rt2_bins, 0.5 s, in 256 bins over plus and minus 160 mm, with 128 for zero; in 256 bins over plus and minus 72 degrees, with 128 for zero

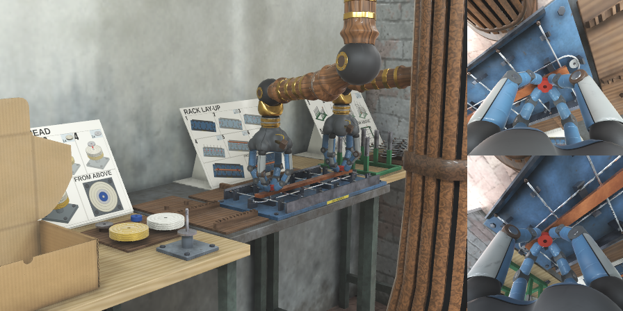R 523 -70 869, 0 0 -100, 93 37 0, 30, tips 0 -25 179, 25 0 180, 0 24 179, -24 0 180. L 403 291 867, 0 0 -100, -54 84 0, 24, tips 0 21 177, 21 0 177, -1 -22 178, -22 1 177. Base. Camera -1326 1398 1353, 85 -48 -19, -49 -87 0

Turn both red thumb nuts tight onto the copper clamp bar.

0 128 128 128 128 128 66 244 128 143 121 110 129 116 127 111 116 147 127 116 128 128 128 128 128 128 244 128 128 128 128 128 128 127 128 129 128 128 128 128 128 128
